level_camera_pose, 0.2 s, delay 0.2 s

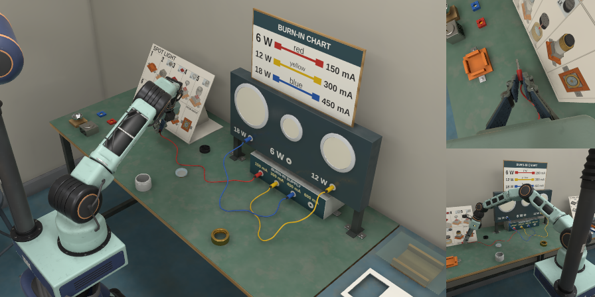R -269 1157 1764, -27 88 40, 83 0 56, 12. Base. Camera 1229, 0 58 81, 100 1 0
R433789691473588540583500556012 B500500500

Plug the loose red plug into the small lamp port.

R450772683480588543591500542000
